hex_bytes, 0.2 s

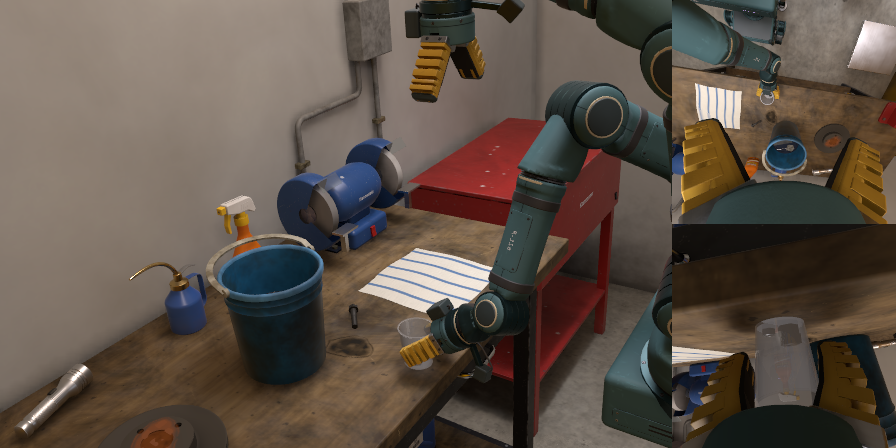R 80 717 1009, -63 59 50, -62 0 -79, 60. L 131 222 890, 0 100 0, -62 0 -79, 87. Camera 758, -4 41 91, 99 11 0

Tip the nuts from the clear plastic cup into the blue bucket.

7C08007D68008008007A1800800800800800800009
